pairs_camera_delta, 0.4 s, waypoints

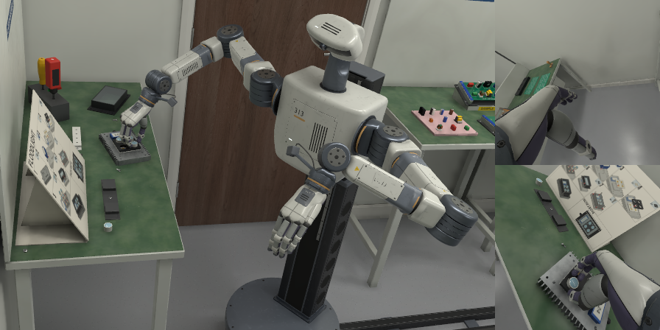R -393 -83 2060, -14 84 53, -69 30 -66, 25, tips 15 27 124, 24 68 125, 6 66 125, -10 43 56, -22 42 51. L 97 173 1422, -14 84 53, 63 -34 70, 96, tips 15 12 123, 21 -106 124, 4 -106 125, -13 -107 122, -28 -104 102. Base. Camera 1130, 14 -84 -53

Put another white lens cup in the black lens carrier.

R: position x=+0 y=+0 z=+0 grip=+8 thumb thumb_x=+0 thumb_y=-3 thumb_z=+0 index index_x=+0 index_y=+6 index_z=+0 middle middle_x=+0 middle_y=+4 middle_z=+0 ring ring_x=+0 ring_y=-2 ring_z=+9 little little_x=+1 little_y=-2 little_z=+6 | L: position x=+0 y=+0 z=+0 | base forward=+0 left=+0 turn_left=+0.0
